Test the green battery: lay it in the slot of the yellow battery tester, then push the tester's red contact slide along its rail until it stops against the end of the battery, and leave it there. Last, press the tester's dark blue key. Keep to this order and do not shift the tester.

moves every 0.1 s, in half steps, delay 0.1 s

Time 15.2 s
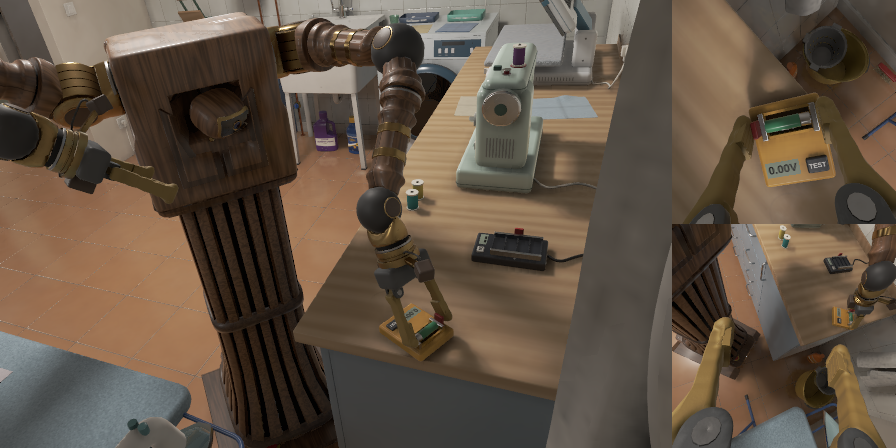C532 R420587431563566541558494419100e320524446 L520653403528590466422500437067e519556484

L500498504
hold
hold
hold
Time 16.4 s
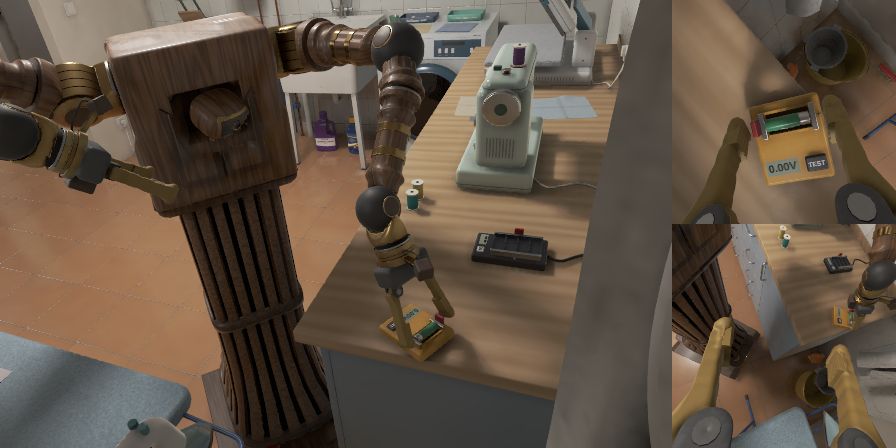C532 R420587431563566541558494419100e320524446 L520652403529589466422501437080e519556484

L449478529501502502460
L438498534501502502460
L441510530501502502460
L457522522500500500460
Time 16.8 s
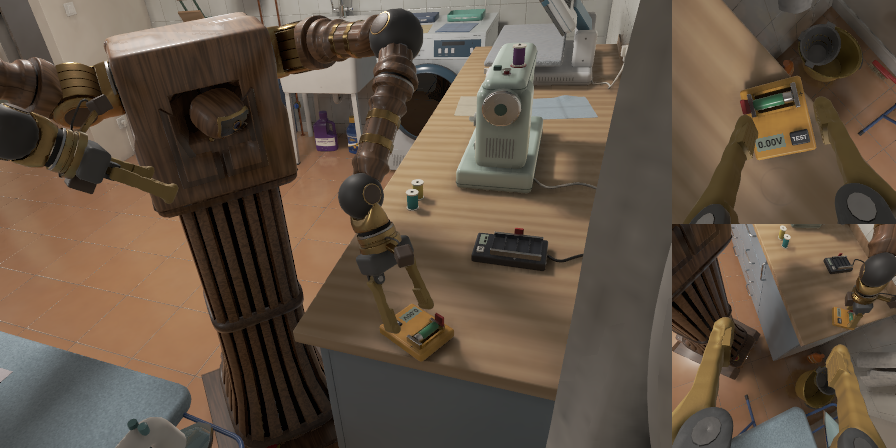C532 R420587431563566541559494419100e320524446 L512648407527590465422500438053e519551485

L478530515500500500460
L493532509502500499476
L498526507
L498514505500500500500
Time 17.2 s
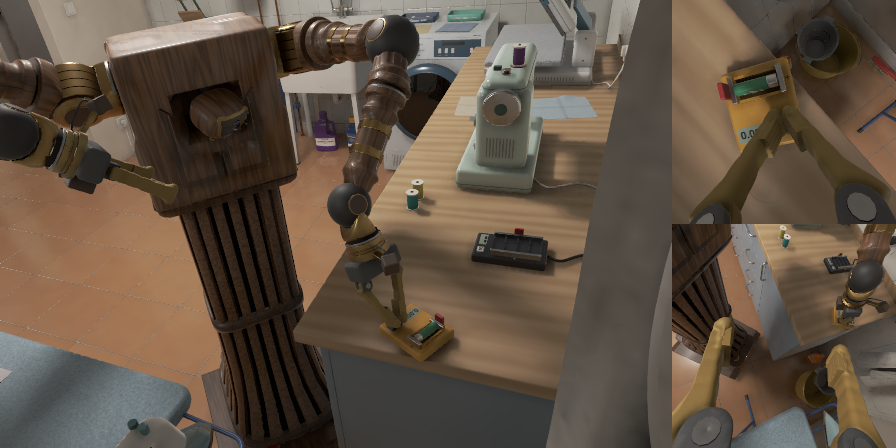C532 R420587431563566541558494419100e320524446 L508654409527590466422500438000e517553483

hold
hold
hold
L496484508
L496460508
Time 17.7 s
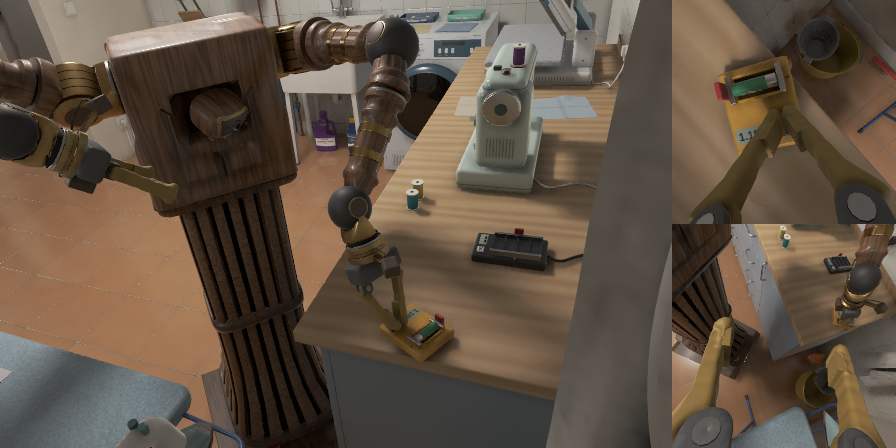C532 R420587431563566541558494419100e320524446 L508654409527590466422500438000e517554483

L492432514e497472503
L488412519500500500540
L481408528500500500540
L478414532500500500540
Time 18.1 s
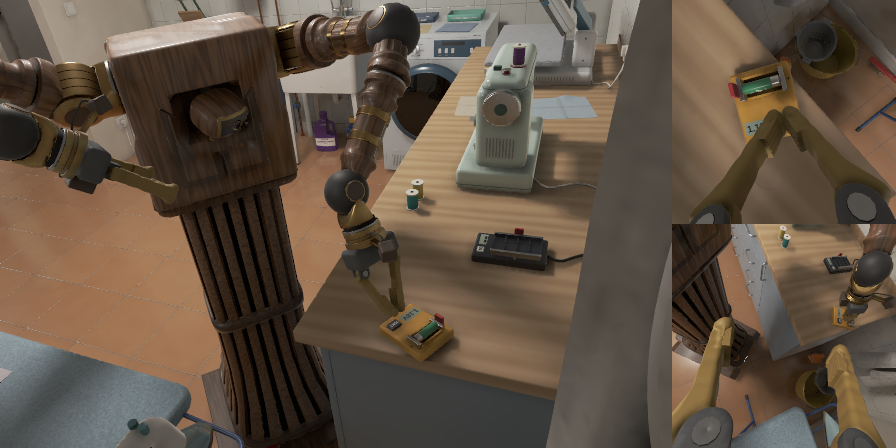C532 R420587431563566541559494419100e320524446 L507645410527590465422500438003e517546485

L479430529502498499540
L483446523502498499540
L489466517502500499540
L493484511500500500528
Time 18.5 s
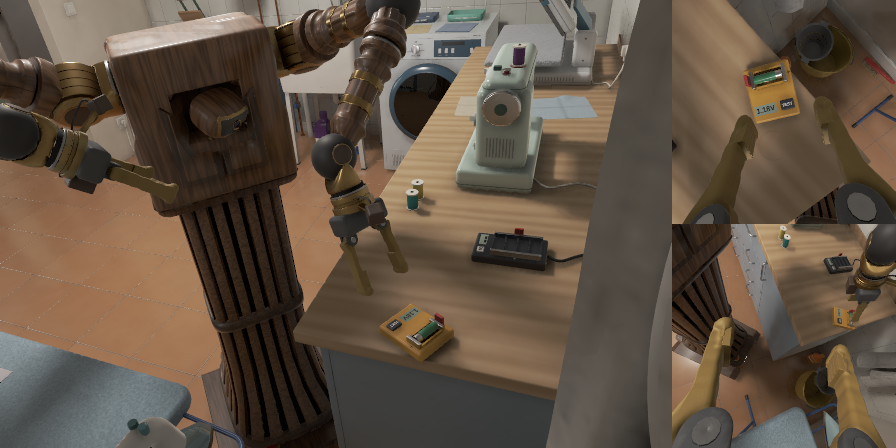C532 R420587431563566541559494419100e320524446 L504632414527590466422500437071e518537490

hold
hold
hold
hold
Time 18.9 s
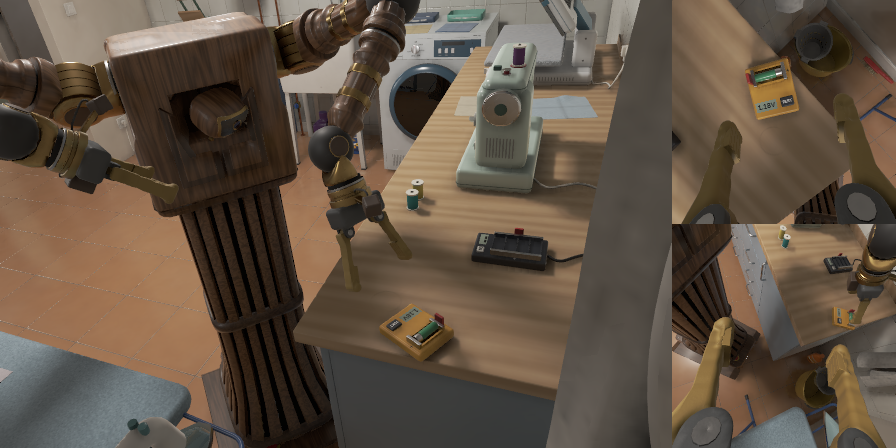C532 R420587431563566541559494419100e320524446 L504630415527590466422500437099e519535491

hold
hold
hold
hold
